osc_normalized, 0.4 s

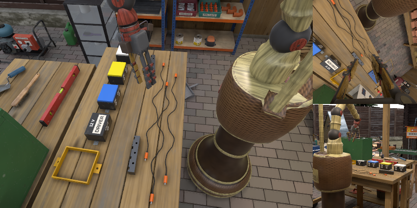R 444 369 1265, -27 12 -95, -95 13 29, 46. Base. Camera 154 783 1776, 31 -52 -80, -88 -48 -2

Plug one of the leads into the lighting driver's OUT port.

[-0.125, 0.389, 0.189, 0.007, -0.231, 0.376, 0.30, 0.000, 0.000, 0.000]
